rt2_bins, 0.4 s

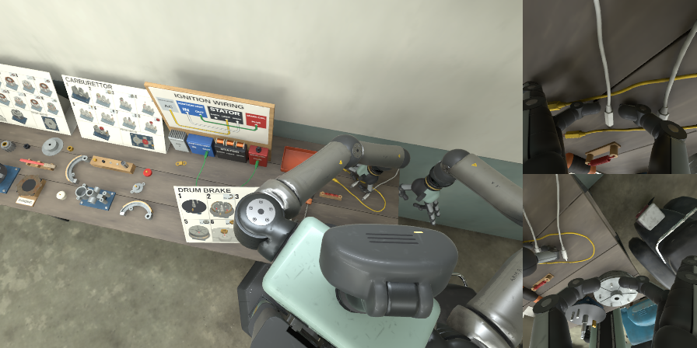R 542 -133 153, -16 -3 -99, -11 -99 4, 23, tips 0 -22 129, 23 101 131, 0 19 131, -23 102 130. L 570 59 0, -11 13 -99, -40 -91 -7, 22, tips 0 20 127, 23 -98 133, 0 -20 131, -23 -103 129. Base. Camera -46 139 1208, 31 22 -93, 59 -81 0

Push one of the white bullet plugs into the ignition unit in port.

0 128 128 128 128 128 128 208 128 128 128 128 128 128 128 128 128 128 128 128 126 130 127 128 128 128 227 128 124 128 128 128 128 128 133 128 128 128 128 128 128 128
